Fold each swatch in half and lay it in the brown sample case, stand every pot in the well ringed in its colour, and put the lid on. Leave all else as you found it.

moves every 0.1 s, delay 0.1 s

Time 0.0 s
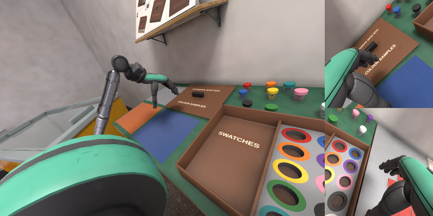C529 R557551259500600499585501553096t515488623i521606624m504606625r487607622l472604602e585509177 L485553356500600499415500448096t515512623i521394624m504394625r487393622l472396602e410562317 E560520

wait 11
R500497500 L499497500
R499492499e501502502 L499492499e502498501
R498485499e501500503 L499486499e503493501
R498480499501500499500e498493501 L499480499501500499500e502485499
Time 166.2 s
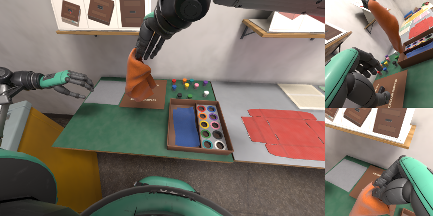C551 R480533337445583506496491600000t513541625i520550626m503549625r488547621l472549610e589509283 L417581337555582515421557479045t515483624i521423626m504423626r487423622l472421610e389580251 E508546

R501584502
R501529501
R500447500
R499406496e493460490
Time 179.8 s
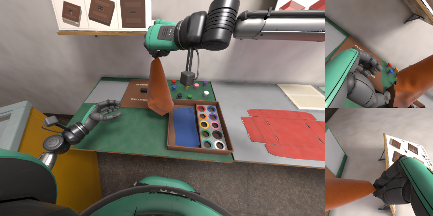C551 R494548346489569571405472513000t511542624i520548625m503551626r488547621l472549610e600514277 L451592324593515533533500406045t515483624i521423626m504423626r487423622l472421610e413588200 E508546

R496499501514499494500
R496499501513500494500
R496499501513500494500
R497500501513499494500
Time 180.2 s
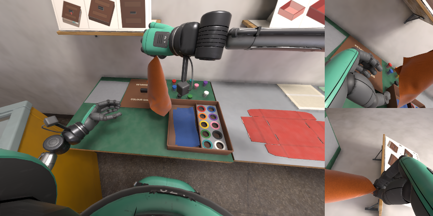C551 R492547347494553584402479507000t511542624i520548625m503552626r488547621l472549610e599518279 L451592324593515533533500406045t515483624i521423626m504423626r487423622l472421610e413588200 E508546

R497500502512499494500
R498500502511500494500
R497499502511500495500
R497500502511499495500
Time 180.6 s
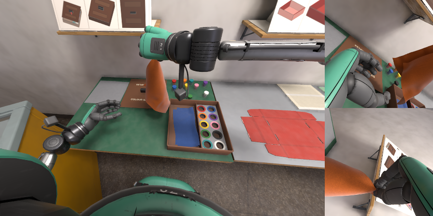C551 R491546348497539592401486503000t511542624i520548625m503552626r488547621l472549610e597521281 L451592324593515533533500406045t515483624i521423626m504423626r487423622l472421610e413588200 E508546

R497500502511499495500
R498500502510499495500
R498499502510500496500e496502503
R498499502509500496500
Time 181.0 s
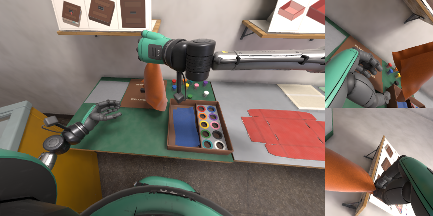C551 R490546349498525597400492500000t511543624i520548625m503552626r488547621l472549610e596523282 L451592324593515533533500406045t515483624i521423626m504423626r487423622l472421610e413588200 E508546

R497499501509500496500
R497500501508499496500
R498500501508499496500
R499500502507500497500
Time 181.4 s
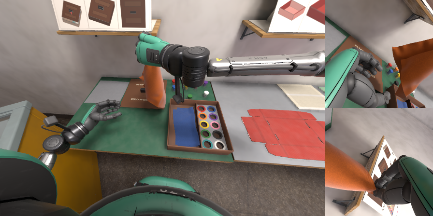C551 R489545350498515599400497499000t511543624i520548625m503552626r488547621l472549610e595524283 L451592324593515533533500406045t515483624i521423626m504423626r487423622l472421610e413588200 E508546

R499500501504500498500
hold
hold
hold
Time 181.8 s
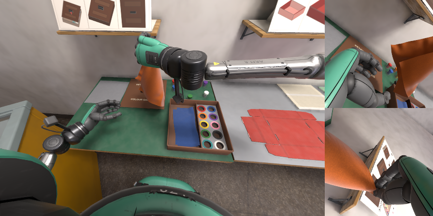C551 R489545350499510599400500499000t511543624i520548625m503552626r488547621l472549610e595525284 L451592324593515533533500406045t515483624i521423626m504423626r487423622l472421610e413588200 E508546

hold
hold
hold
hold
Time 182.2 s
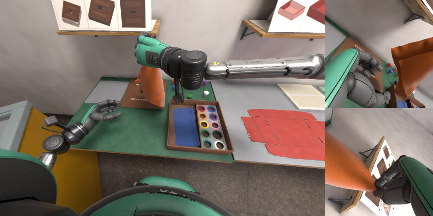C551 R489545350499510599400500499000t511543624i520548625m503552626r488547621l472549610e595525284 L451592324593515533533500406045t515483624i521423626m504423626r487423622l472421610e413588200 E508546

hold
hold
hold
hold
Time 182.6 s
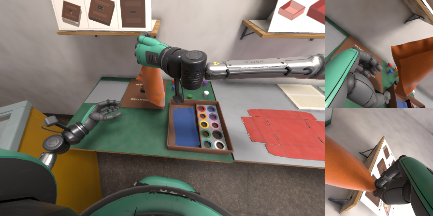C551 R489545350499510599400500499000t511543624i520548625m503552626r488547621l472549610e595525284 L451592324593515533533500406045t515483624i521423626m504423626r487423622l472421610e413588200 E508546

hold
hold
hold
hold
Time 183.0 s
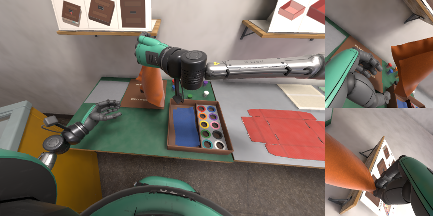C551 R489545350499510599400500499000t511543624i520548625m503552626r488547621l472549610e595525284 L451592324593515533533500406045t515483624i521423626m504423626r487423622l472421610e413588200 E508546

hold
hold
hold
hold
hold
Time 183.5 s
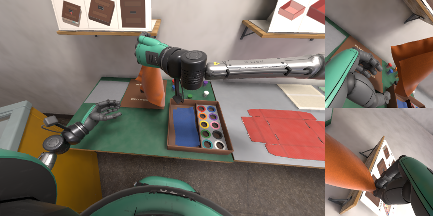C551 R489545350499510599400500499000t511543624i520548625m503552626r488547621l472549610e595525284 L451592324593515533533500406045t515483624i521423626m504423626r487423622l472421610e413588200 E508546

hold
hold
hold
hold
